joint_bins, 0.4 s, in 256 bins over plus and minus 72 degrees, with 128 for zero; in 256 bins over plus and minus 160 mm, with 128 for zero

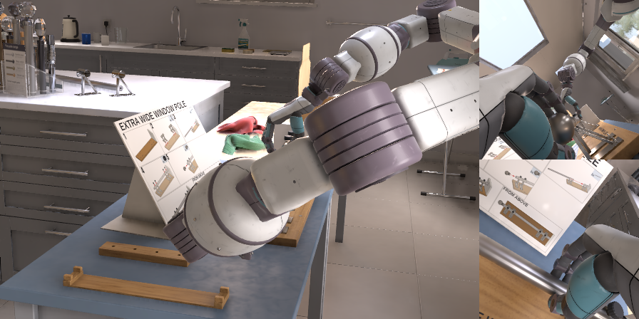R joints 136 57 -124 122 51 -49 70, 683 -208 112, 0 0 -100, 98 21 0, 22, tips 21 37 153, 34 79 154, 9 79 154. L joints 106 70 -113 98 17 64 39, 591 235 107, 16 -85 -50, 10 52 -85, 55, tips 22 -20 153, 33 -95 155, 9 -96 155. Torso joints 434. Base. Camera 93 1379 533, 40 -88 -26, -91 -42 3

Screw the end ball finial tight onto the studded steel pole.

128 128 128 128 128 128 128 15 128 128 128 128 128 128 128 128 128 130 123 117 123 148 128 189 116 128 127 128 128 129 128 128 129 128 128 128 128 128
